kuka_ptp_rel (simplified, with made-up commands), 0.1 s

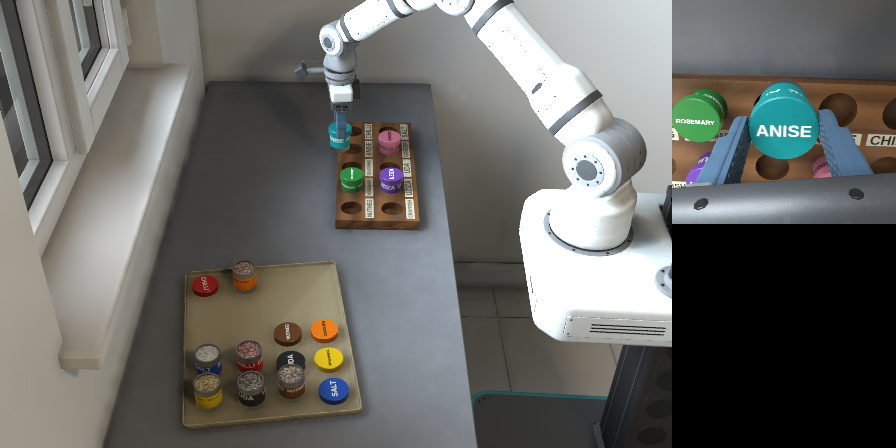R joints 40 51 80 0 50 -49, 552 -408 131, 0 1 -100, 16 -99 -1, 52. Torso joints 530. Base. Camera 449 1318 1196, 5 -79 -62, -100 -7 0

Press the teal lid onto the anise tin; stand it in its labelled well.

PTP_REL {A1 1.67, A2 1.18, A3 -1.70, A4 0.16, A5 0.54, A6 -1.54}
GRIP(42.3)
